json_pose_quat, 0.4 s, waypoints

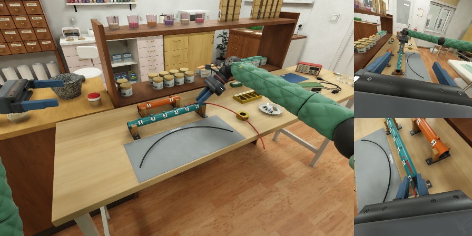R 893 149 930, -38 59 -71, 85 53 -1, 21. L 489 498 1111, 61 -79 -7, -79 -61 -5, 110. Camera 146 31 1340, 79 24 -56, 29 -96 0
{"right": {"position": [0.893, 0.149, 0.930], "rotation": [0.336, -0.447, -0.809, -0.181], "gripper": 0.021}, "left": {"position": [0.489, 0.498, 1.111], "rotation": [0.286, 0.649, -0.337, 0.619], "gripper": 0.110}}

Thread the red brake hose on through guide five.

{"right": {"position": [0.874, 0.174, 0.930], "rotation": [0.374, -0.352, -0.843, -0.158]}, "left": {"rotation": [0.285, 0.649, -0.337, 0.619]}}
